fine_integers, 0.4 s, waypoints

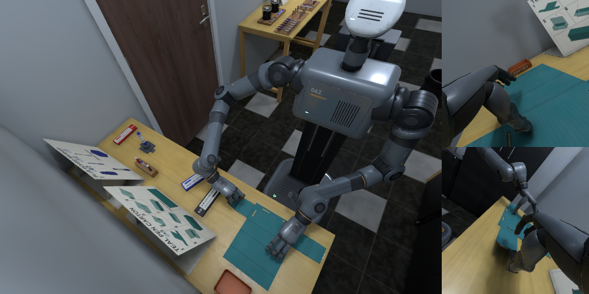R 481 -209 42, 4 31 -95, 9 95 31, 22, tips 18 21 107, 27 76 109, 6 43 74, -13 40 67. L 541 35 38, 36 -23 -91, -93 3 -37, 96, tips 18 10 122, 29 -106 123, 6 -107 125, -18 -107 121. Base. Camera 791 50 1021, -43 -40 -81, -57 82 -10
48070,-20892,4250,1519,30764,4913,2233,1776,2055,10692,2660,7551,10875,560,4326,7445,-1309,4009,6650,54115,3489,3803,-20185,21716,-6344,9600,1771,1006,12166,2906,-10601,12348,560,-10693,12458,-1799,-10700,12100,0,0,0

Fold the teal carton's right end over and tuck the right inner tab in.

48187,-21274,1288,1532,30589,6113,2585,1772,1702,10807,2652,7565,10879,560,4327,7456,-1310,4001,6694,54425,3452,2618,-20162,21355,-6693,9600,2292,857,12204,2905,-10594,12350,560,-10686,12460,-1799,-10705,12098,-2,0,-2
